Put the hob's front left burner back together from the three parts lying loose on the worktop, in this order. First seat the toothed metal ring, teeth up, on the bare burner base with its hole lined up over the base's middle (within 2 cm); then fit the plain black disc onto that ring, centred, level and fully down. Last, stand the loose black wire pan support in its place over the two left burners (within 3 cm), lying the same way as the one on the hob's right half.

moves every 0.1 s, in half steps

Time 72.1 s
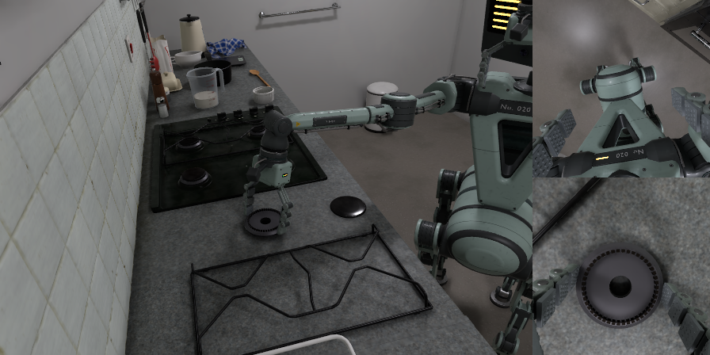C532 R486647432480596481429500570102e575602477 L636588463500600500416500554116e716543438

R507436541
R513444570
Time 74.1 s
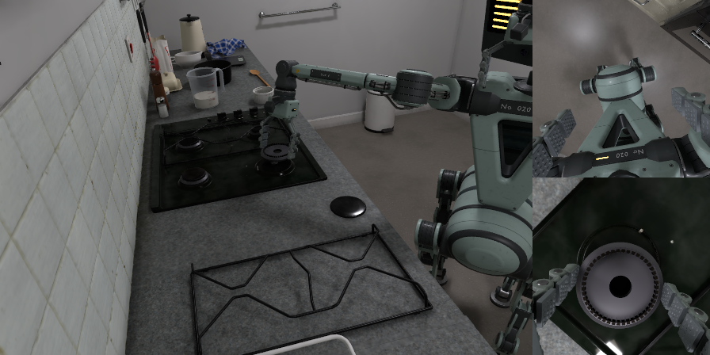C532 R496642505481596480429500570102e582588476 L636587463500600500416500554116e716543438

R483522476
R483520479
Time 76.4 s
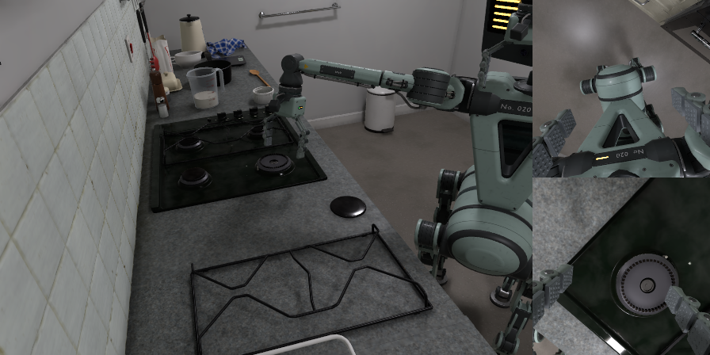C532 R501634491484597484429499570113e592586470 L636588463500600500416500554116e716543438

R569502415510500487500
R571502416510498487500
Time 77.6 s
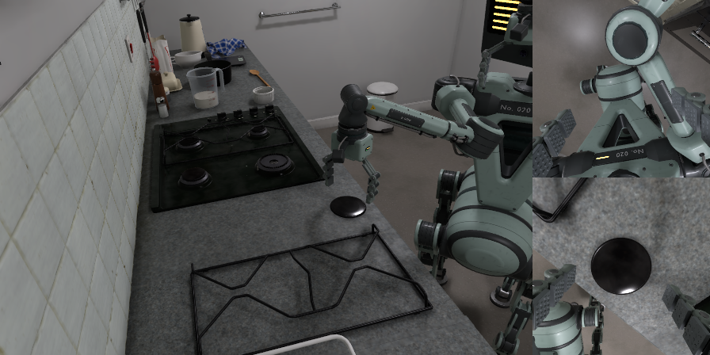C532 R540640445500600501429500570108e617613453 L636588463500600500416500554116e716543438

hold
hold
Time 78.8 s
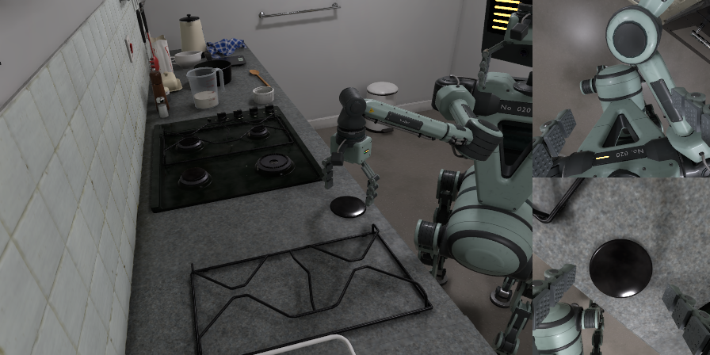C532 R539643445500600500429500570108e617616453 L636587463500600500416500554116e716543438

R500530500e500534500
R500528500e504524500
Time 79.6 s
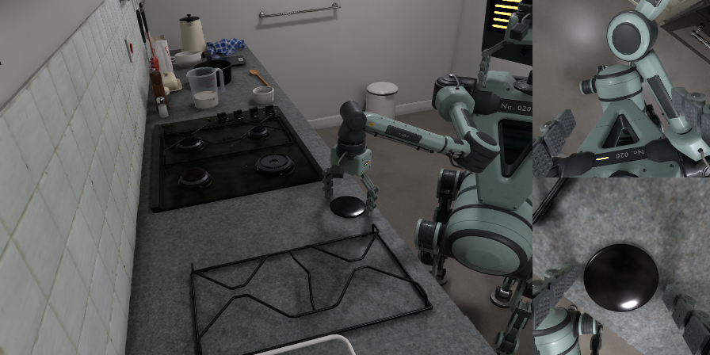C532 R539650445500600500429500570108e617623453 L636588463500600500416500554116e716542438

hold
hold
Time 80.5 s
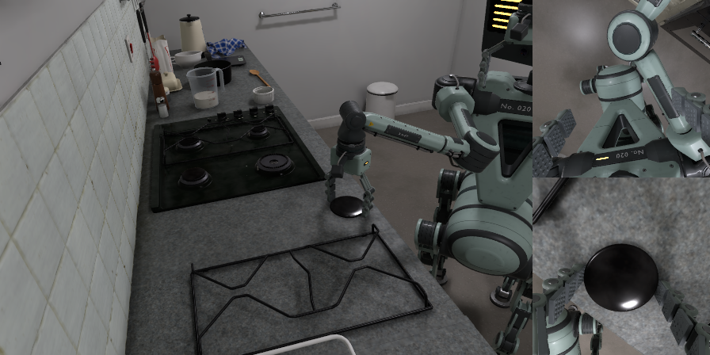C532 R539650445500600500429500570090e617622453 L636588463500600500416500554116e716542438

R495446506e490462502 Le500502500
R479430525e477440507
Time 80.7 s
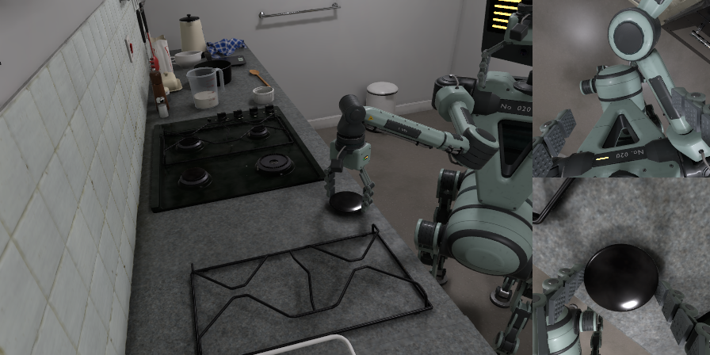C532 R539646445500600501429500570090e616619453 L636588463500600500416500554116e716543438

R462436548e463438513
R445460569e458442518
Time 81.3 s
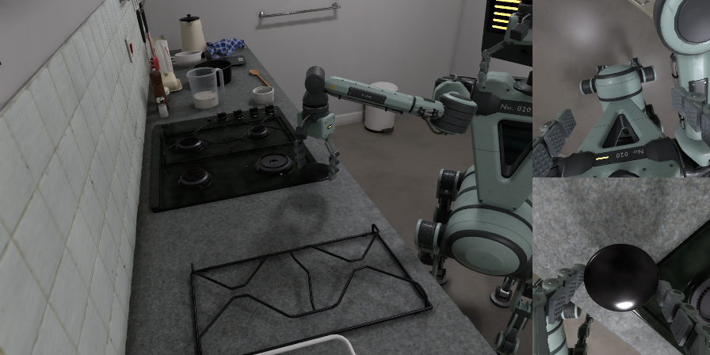C532 R520635469501600500429501570090e601598460 L636588463500600501416500554116e716543438

R432498583e442458543
R431498585e436478547
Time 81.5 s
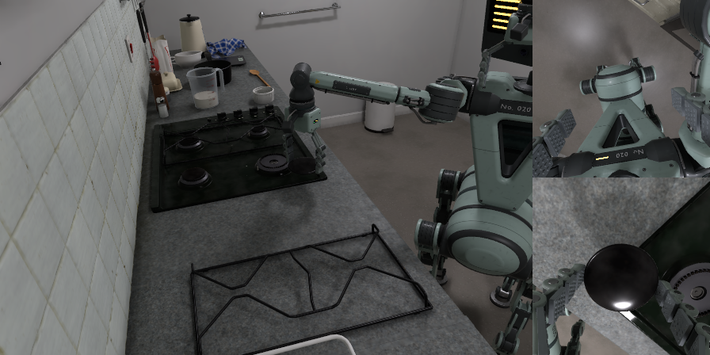C532 R513635478501600500429501570090e594593465 L636588463500600500416500554116e716543438

R431500585e432492550
R435506582e434498551
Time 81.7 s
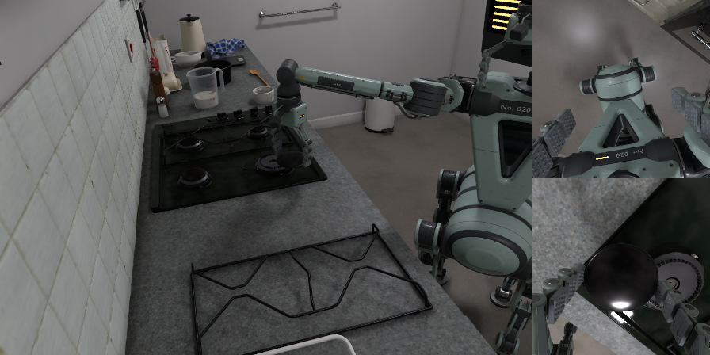C532 R505635487501600500429501570090e586592471 L636588463500600500416500554116e716543438

R439510577
R451512561
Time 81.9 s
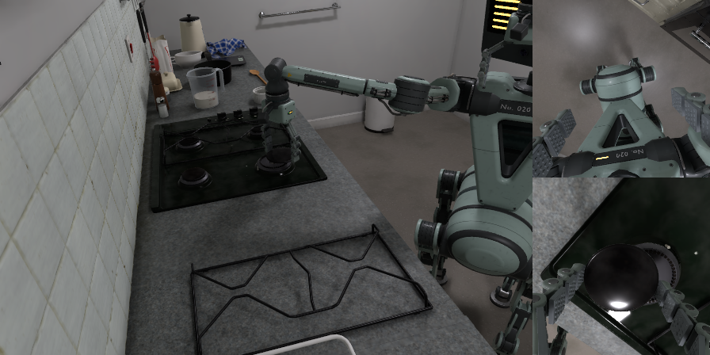C532 R498637496501600500429500570090e579592477 L636587463500600500416500554116e716543438

R464512543
R483508523
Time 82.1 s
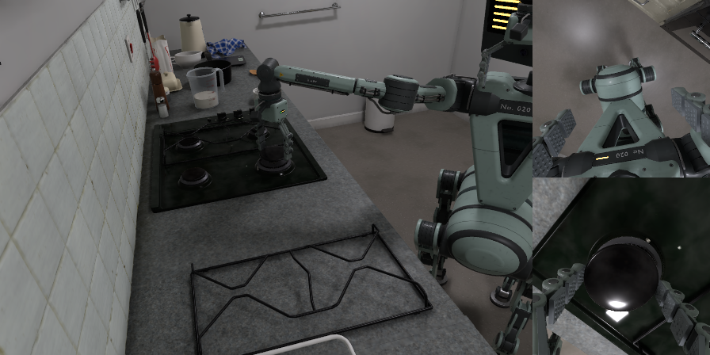C532 R494638501501600500429500570090e575592481 L636588463500600500416500554116e716543438

hold
hold
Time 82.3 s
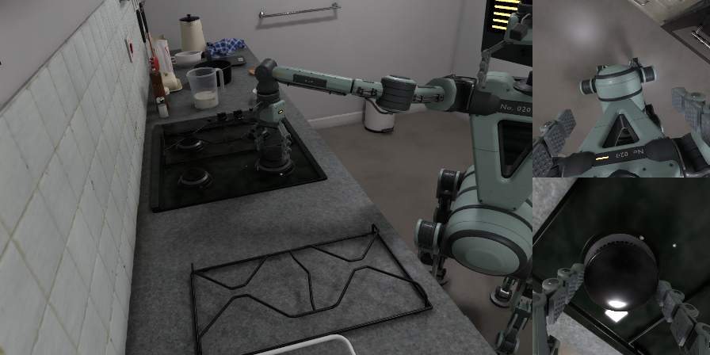C532 R493639502500600500429500570090e574593481 L636588463500600500416500554116e716543438

hold
hold
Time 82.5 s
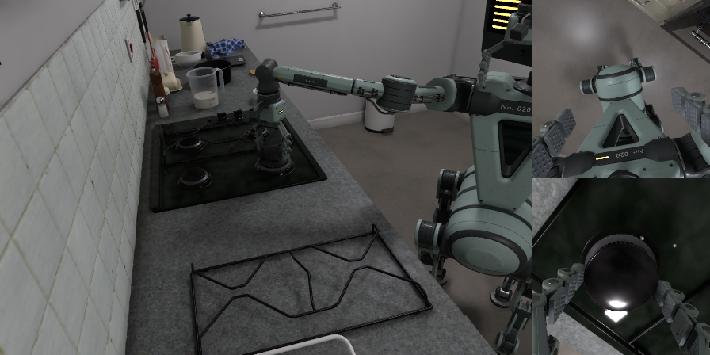C532 R493639502500600500429500570090e575593481 L636588463500600500416500554116e716543438

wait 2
R501498498
hold
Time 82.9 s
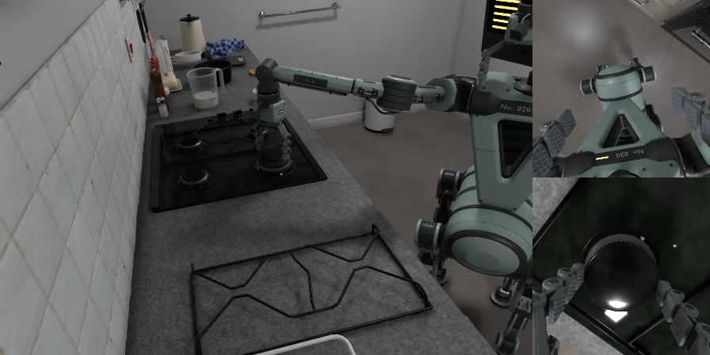C532 R493638501500600500429500570090e575593481 L636588463500600500416500554116e716543438

hold
hold
R500512500
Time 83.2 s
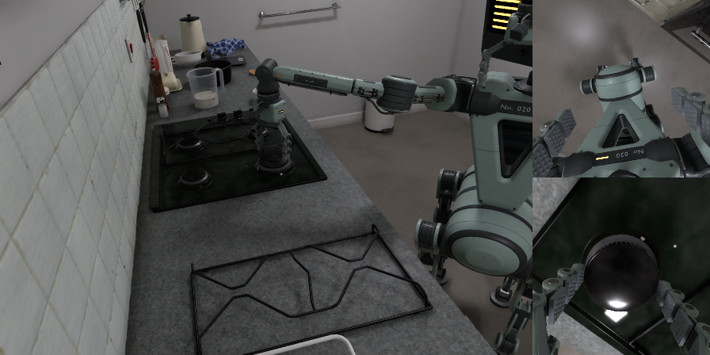C532 R493638501500600500429500570090e575593481 L636588463500600500416500554116e716543438

R500522500
R500522500
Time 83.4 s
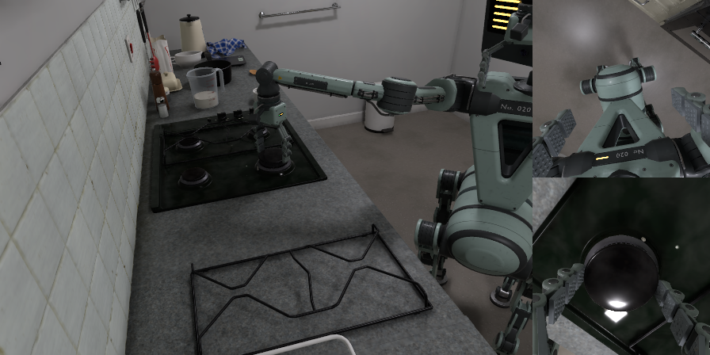C532 R493640501500600500429500570090e575594480 L636588463500600500416500554116e716543438

R502514501
R502510501
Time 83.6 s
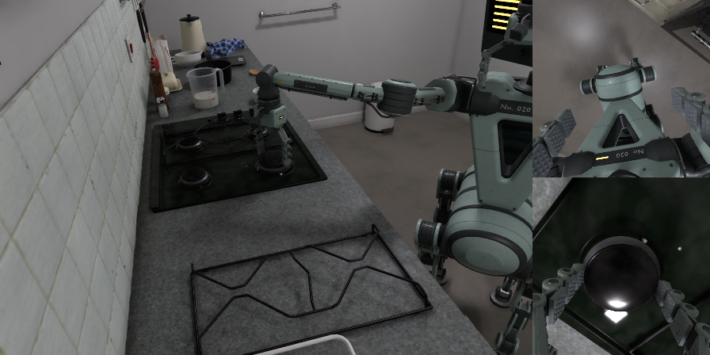C532 R494643501500600500429500570090e575595480 L636588463500600500416500554116e716543438

R500510500
hold
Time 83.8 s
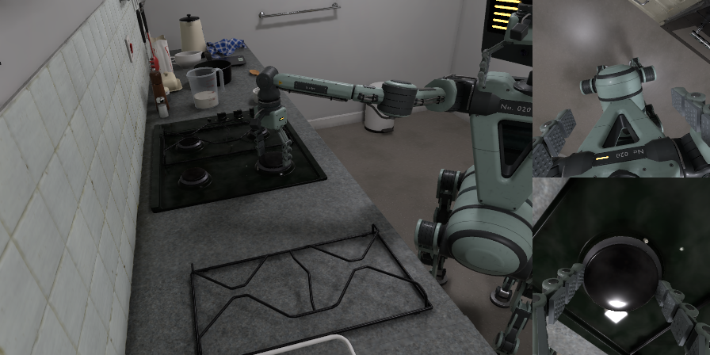C532 R494644501500600500429500570090e575595480 L636588463500600500416500554116e716543438

hold
R500502500500500500515
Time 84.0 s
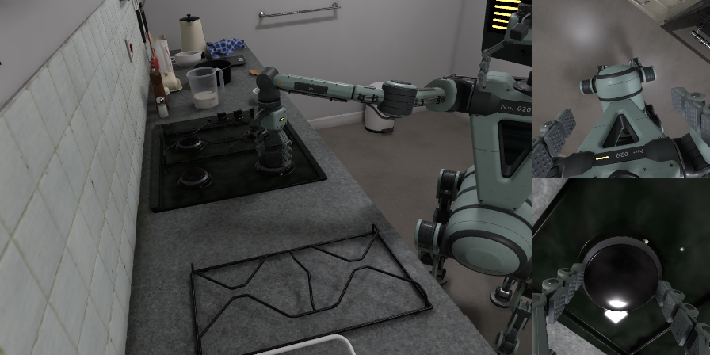C532 R494644501500600500429500570090e575596480 L636588463500600500416500554116e716543438

hold
hold
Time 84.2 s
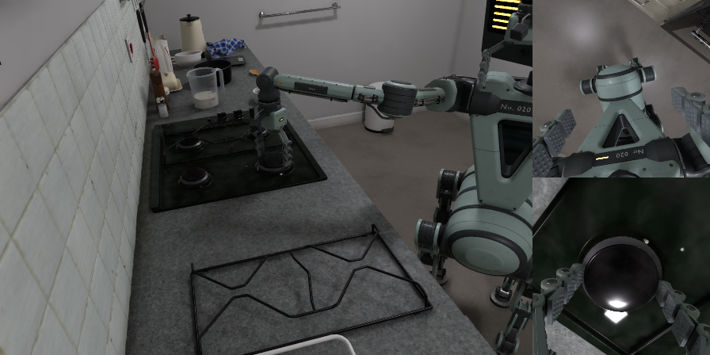C532 R494644501500600500429500570092e575596480 L636588463500600500416500554116e716543438

hold
hold
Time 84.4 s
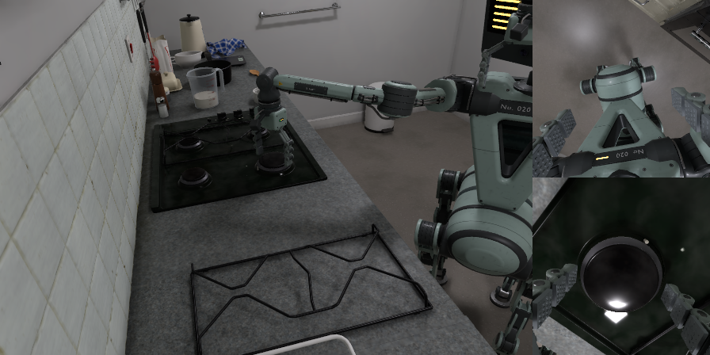C532 R494644501500600500429500570105e575596479 L636588463500600500416500554116e716543438

hold
R500496500
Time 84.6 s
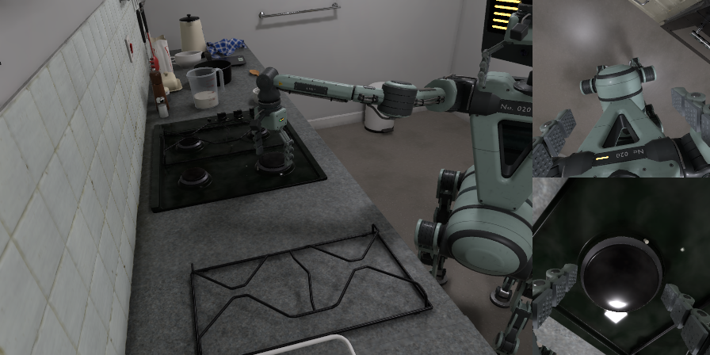C532 R494644501500600500429500570105e575596479 L636588463500600500416500554116e716543438

R502474496
R503450488499498502460
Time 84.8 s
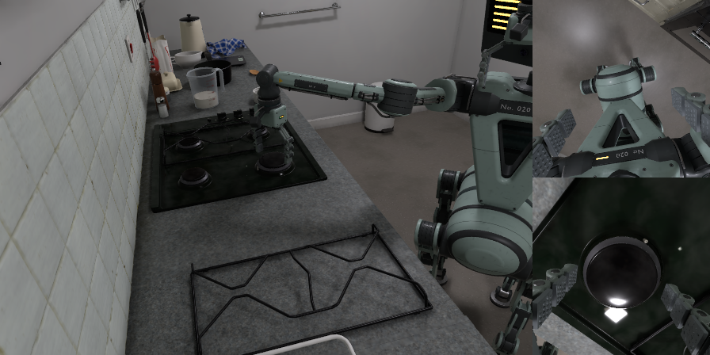C532 R494640501500600500429500570105e575595480 L636588463500600500416500554116e716543438

R506446468497490507460
R511456445495482515460
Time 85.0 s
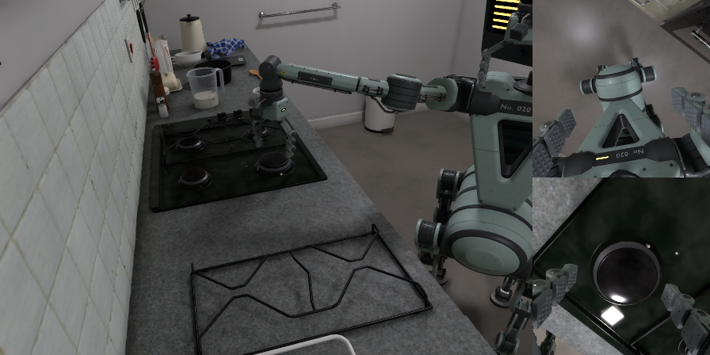C532 R495635496496600499425498566105e577591479 L636588463500600500416500554116e716543438

R513472426493476519500
R516486415492474521500
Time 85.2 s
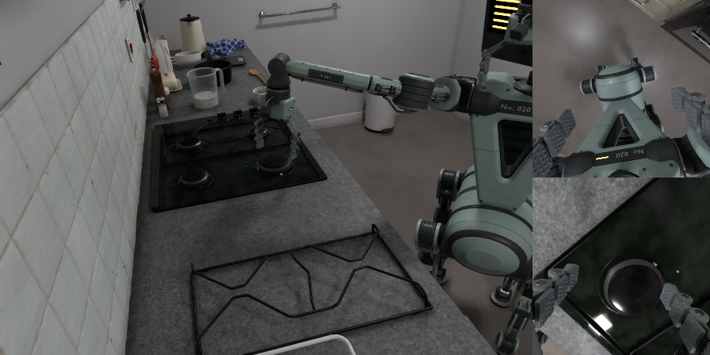C532 R496632488488599495420494559099e583590475 L636588463500600500416500554116e716543438

R517492408492472523460
R517494408492472523460
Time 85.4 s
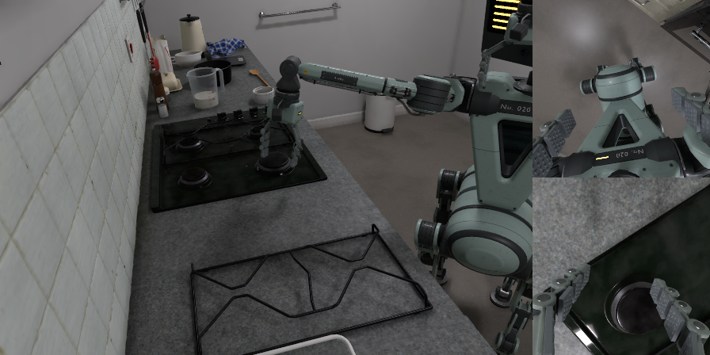C532 R498632480482598491416489553080e590590469 L636588463500600500416500554116e716543438

R517494408492472521460
R517494408492472521460
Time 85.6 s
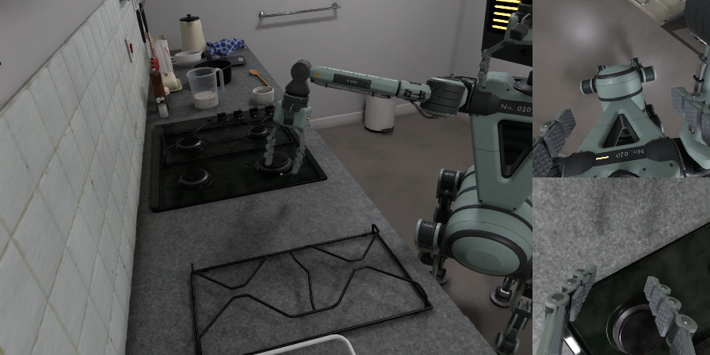C532 R500631467474595485411482541062e597590465 L636588463500600500416500554116e716543438

R519494409492472523460
R519494409492472523465
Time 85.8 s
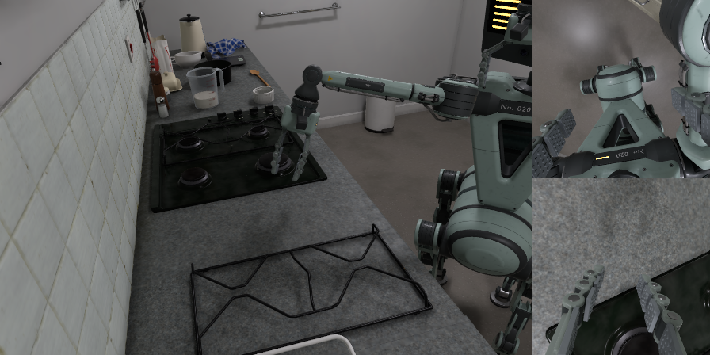C532 R502630457468592479409475532038e603591462 L636588463500600500416500554116e716543438

R517494408492472523500
R517494408492472523500e544524477
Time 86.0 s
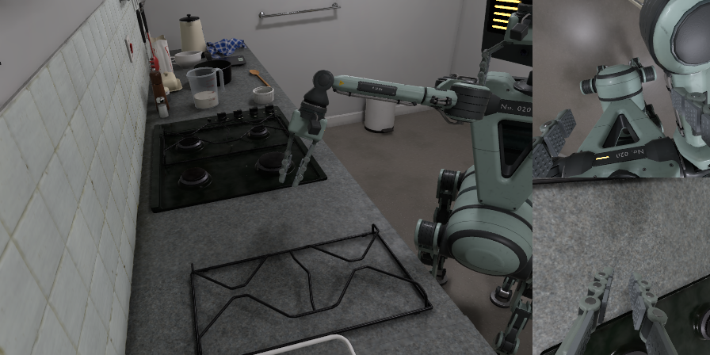C532 R504629447462588472408468523022e609592459 L636588463500600500416500554116e716543438

R519496409492472523500e542532478
R518494411492474523500
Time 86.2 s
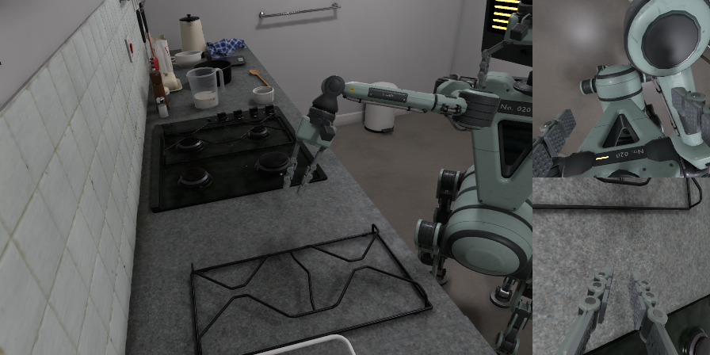C532 R506629440459585467409463516022e614596457 L636588463500600500416500554116e716543438

R515494421491476518500
R511494434492480516500e510554485
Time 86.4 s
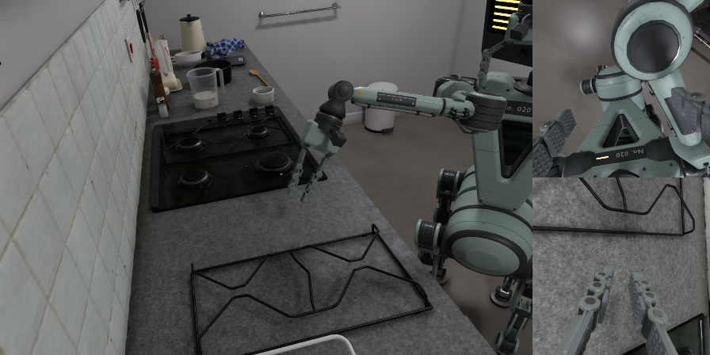C532 R508628429456580459411455508022e617597455 L636587463500600500416500554116e716543438

R511496439494482517500e498594481
R516498424494476517500e497594488
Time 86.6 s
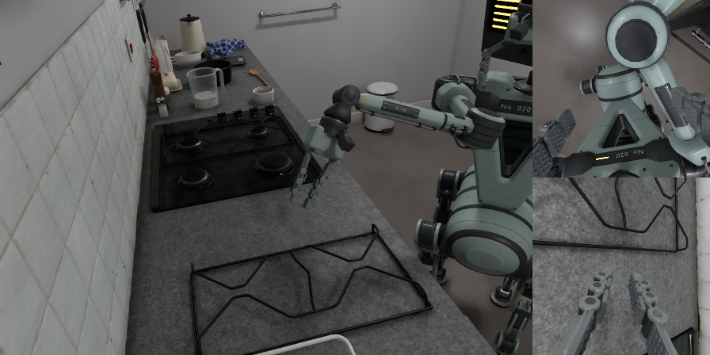C532 R509628422454576454414450502022e617607453 L636588463500600500416500554116e716543438

R520494412491472520500e498580495 Le501498498
R520496407490472522500e501570498 Le500504500
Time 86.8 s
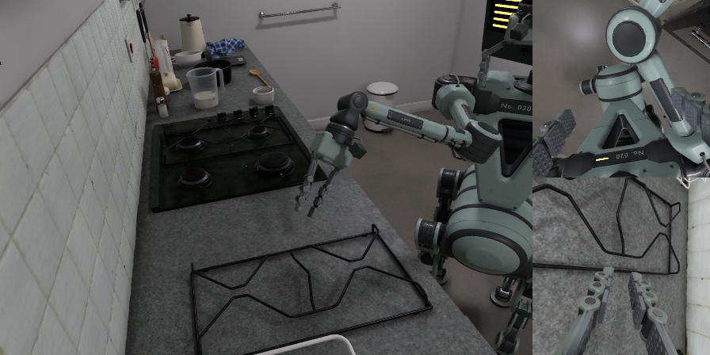C532 R512627412454571447418443495022e617616453 L636588463500600500416500554116e716542438

R517498404492472523500e496566503
R512506410492472523500e491556505
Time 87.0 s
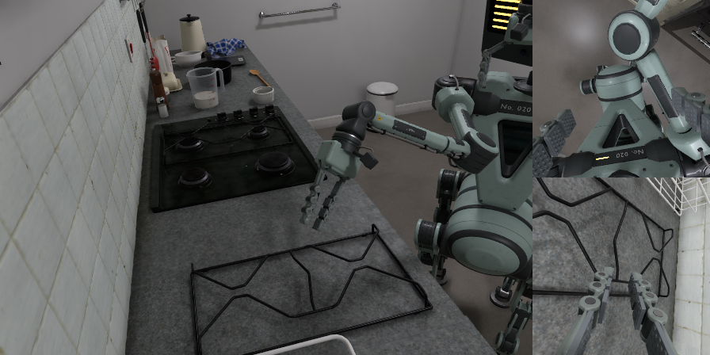C532 R513627401454566440424436488022e617623453 L636588463500600500416500554116e716543438

R506516423491476518500e493542506
R496526443493486510500e496524505
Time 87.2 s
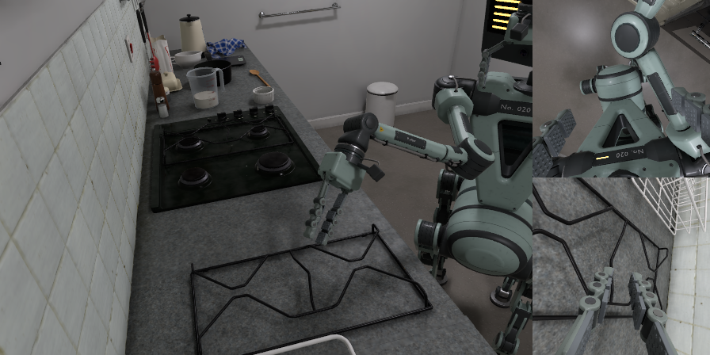C532 R514628395455562436428432485022e616628453 L636588463500600500416500554116e716543438

R489530462
R491520482499500502500
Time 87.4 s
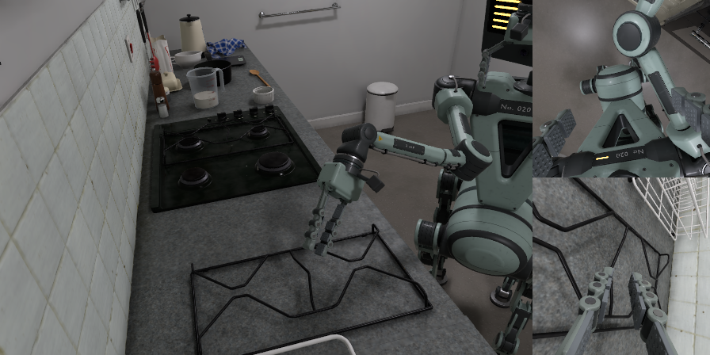C532 R513632390455561434430431484022e615629454 L636588463500600500416500554116e716543438

hold
R500500500
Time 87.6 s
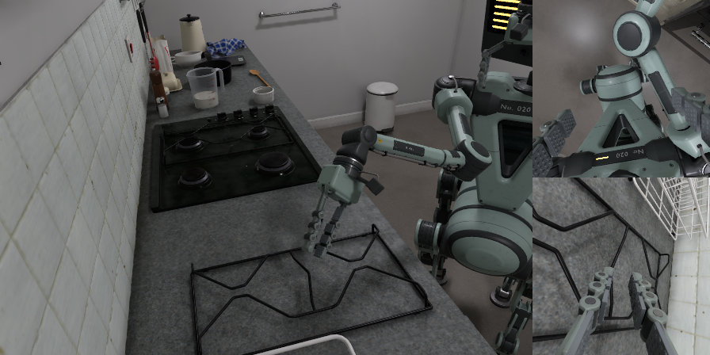C532 R512632390455561434430431484022e615629454 L636588463500600500416500554116e716543438

hold
hold
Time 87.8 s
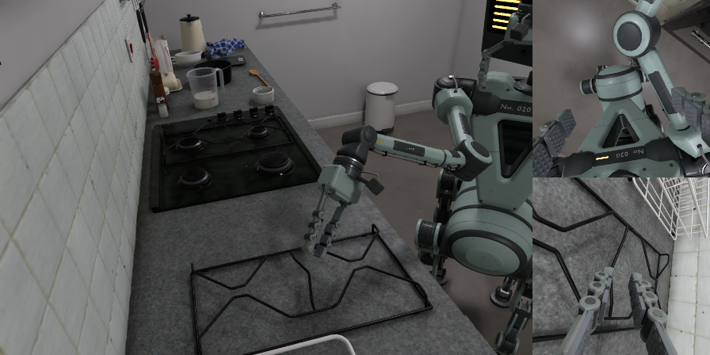C532 R513632390455560434430430484022e615629454 L636588463500600500416500554116e716543438

hold
hold
R499500502
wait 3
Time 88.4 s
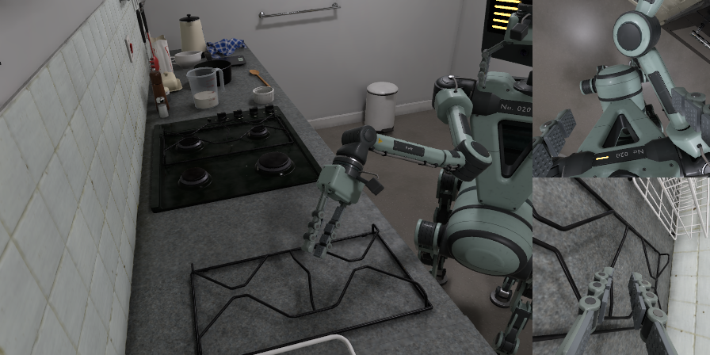C532 R512632390455560434430430484022e615629454 L636588463500600500416500554116e716543438

R494520495
R488540488
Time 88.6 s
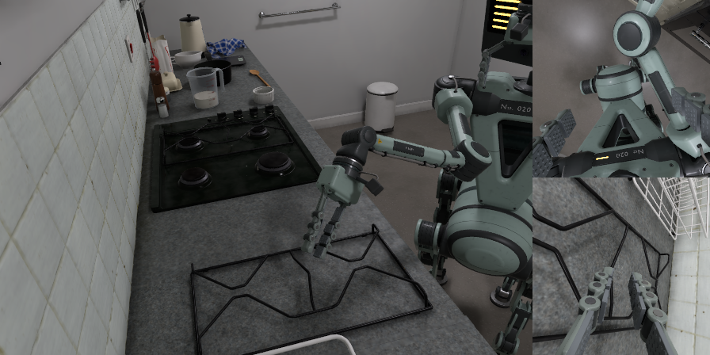C532 R512633390455560434430430484022e614630454 L636588463500600500416500554116e716543438

R486542482
R488528483
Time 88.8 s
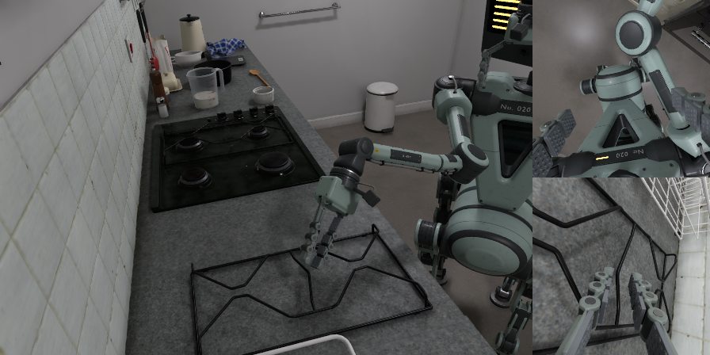C532 R510639387455561434430431484022e613631454 L636588463500600500416500554116e716543438

R488522483
R489520481
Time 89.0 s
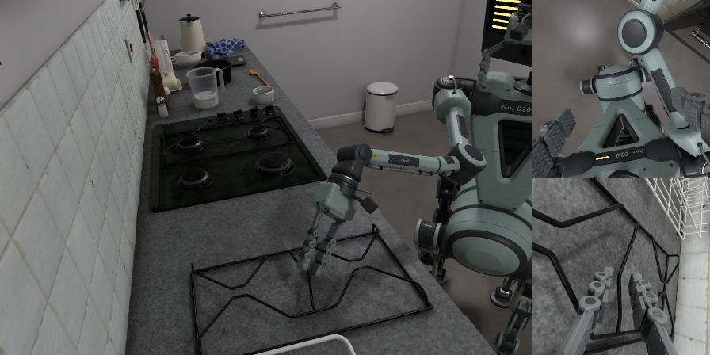C532 R509641386455560434430431484022e612632455 L636588463500600500416500554116e716543438

R493512488
hold
